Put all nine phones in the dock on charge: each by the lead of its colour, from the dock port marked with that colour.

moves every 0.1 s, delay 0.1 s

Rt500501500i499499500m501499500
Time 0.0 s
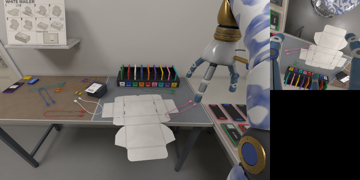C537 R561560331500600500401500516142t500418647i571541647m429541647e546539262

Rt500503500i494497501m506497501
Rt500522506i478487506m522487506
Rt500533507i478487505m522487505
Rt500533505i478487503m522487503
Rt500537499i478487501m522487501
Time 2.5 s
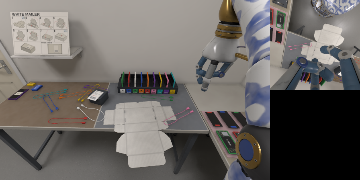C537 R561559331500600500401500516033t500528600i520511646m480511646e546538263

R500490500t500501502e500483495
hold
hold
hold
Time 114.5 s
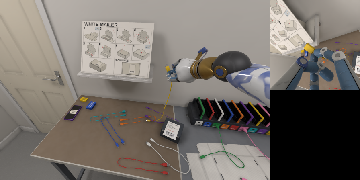C537 R541563366474549583533586460011t500528601i507501643m495501643e589551242

R502484502501510503500e484491495
R502492501501505502500e493496498
Re498499499
hold
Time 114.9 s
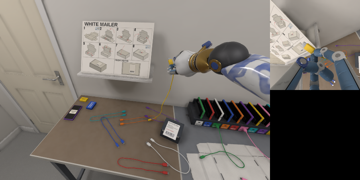C537 R542559367481547586527587458011t500528600i507501643m494501643e585548240

hold
hold
hold
hold
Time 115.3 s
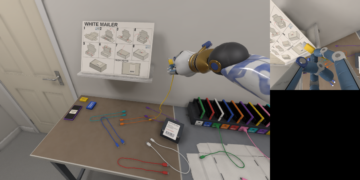C537 R542559367481547586527587458011t500528600i507501643m494501643e585548240

R501498500500501500500
R505492501500505502500e502501503
R512483501500511504500e506503508
R522471502501518506500e508503513
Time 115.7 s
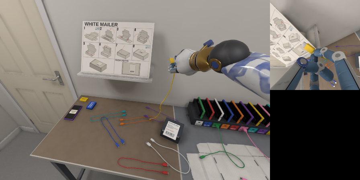C537 R544556367486547587521588456011t500528600i507501643m494501643e586549242

R531460501502525507500e506502518
R536456499503529507500e502500522
R535460497504527506500e497498521
R526470496503521504500e495497515
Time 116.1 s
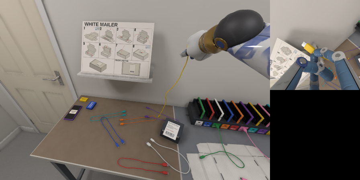C537 R561537367517543588493590457011t500528600i507501643m494501643e588550250

R514484497502512502500e495498508
R505494499501505500500e497499503
hold
hold
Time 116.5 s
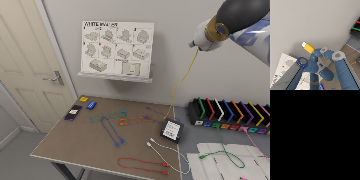C537 R563535366523542588489591459011t500528601i507501643m494501643e586549252

hold
hold
hold
hold
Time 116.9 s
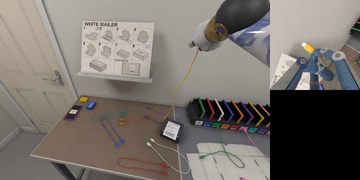C537 R563535366523542588489591459011t500528600i507501643m494501643e586549252

hold
hold
hold
B497499500
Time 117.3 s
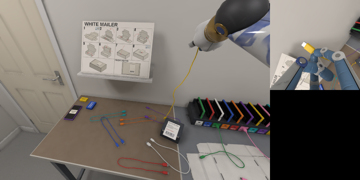C537 R563535366523542588489591459011t500528600i507501643m494501643e586549252

B489496500
B478492500
B468488500
B460484501
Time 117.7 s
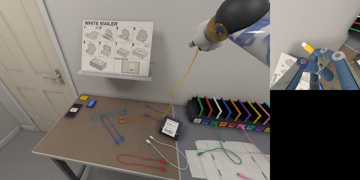C537 R563535366523542587489591459011t500528600i507501643m494501643e586549252

B453482501
B450481501
B447480500
B446479500
